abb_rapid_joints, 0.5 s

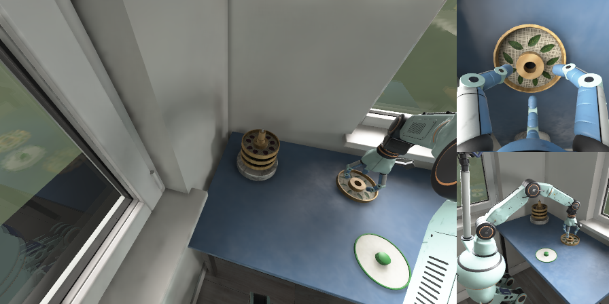R joints 17 40 72 4 58 -166, 557 -176 843, -1 1 -100, -84 54 1, 74, tips 0 -45 146, 39 22 146, -39 22 146. Torso joints 190. Base. Camera 54 229 1437, 64 16 -75, 24 -97 0
MoveAbsJ [17.1,39.7,72.5,3.8,58.3,-166.5], vmax, fine, tool0;
g_MoveTo 74.0;
Set_thumb [0.0,-45.2,146.1];
Set_index [39.1,22.4,146.3];
Set_middle [-38.7,22.3,146.3];
Set_torso [189.8];
Set_base [0.0,0.0,0.0];

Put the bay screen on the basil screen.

MoveAbsJ [17.9,40.8,72.2,3.7,57.3,-167.0], vmax, fine, tool0;
g_MoveTo 75.0;
Set_thumb [0.0,-45.4,146.1];
Set_index [39.4,22.6,146.4];
Set_middle [-38.9,22.5,146.3];
Set_base [-0.1,-0.1,0.0];
